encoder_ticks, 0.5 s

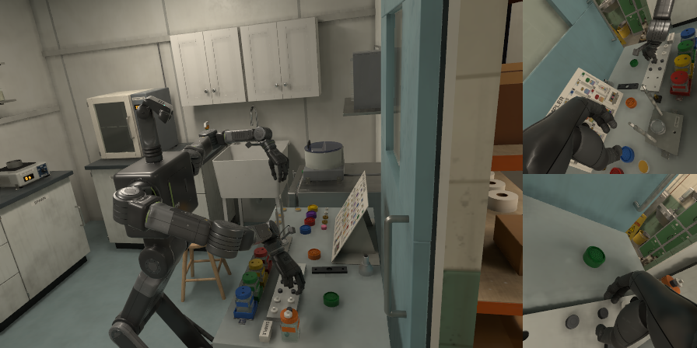R joints 75 8 -110 85 45 -89 128, 471 -31 41, 0 0 -100, 77 -64 0, 42, tips 15 18 124, 24 74 125, 6 75 125, -10 40 66, -22 39 59. L joints 69 99 -63 113 112 -62 -29, 352 415 303, 0 0 -100, -77 64 0, 27, tips 15 -26 125, 24 -67 125, 6 -68 125, -10 -40 66, -21 -39 60. Torso joints 369. Base. Camera 704 -1139 867, -25 91 -32, 97 23 -10
2900,2140,796,3015,2559,1034,3509,42,15,18,124,24,74,125,6,75,125,-10,40,66,-22,39,59,2838,3171,1335,3328,3327,1345,1723,27,15,-26,125,24,-67,125,6,-68,125,-10,-40,66,-21,-39,60,369,0,0,2048

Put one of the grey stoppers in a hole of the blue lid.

2888,2136,792,3002,2550,1042,3511,27,15,25,124,24,65,125,6,66,125,-10,40,66,-21,39,59,2838,3171,1335,3328,3327,1345,1723,27,15,-26,125,24,-67,125,6,-68,125,-10,-40,66,-21,-39,60,369,0,0,2048
